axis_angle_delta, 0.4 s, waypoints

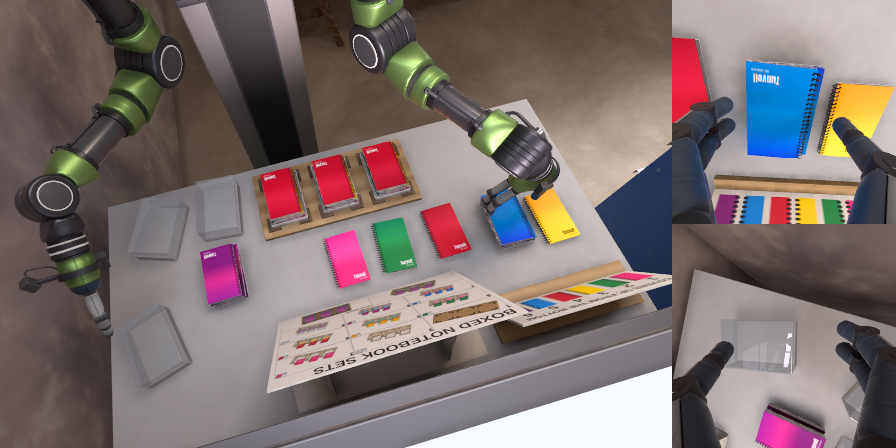R 468 -420 161, 31 -29 -91, -91 -37 -19, 102, tips 0 -60 146, 12 59 147, -12 59 146. L 467 481 78, 0 0 -100, 3 100 0, 98, tips 0 58 146, 12 -57 147, -12 -57 147. Base. Camera 755 26 881, -40 6 -91, 27 96 -6

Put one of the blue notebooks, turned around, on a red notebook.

right position: 0.0 -0.1 0.0; gripper: 10.2; thumb: 0.0 0.0 0.0; index: 0.0 0.0 0.0; middle: 0.0 0.0 0.0
left position: 1.1 -0.4 -3.6; rotation: -0.01 0.06 -1.00 1.0; gripper: 9.8; thumb: 0.0 0.0 0.0; index: 0.0 0.0 0.0; middle: 0.0 0.0 0.0
base: 0.0 0.0 0.0
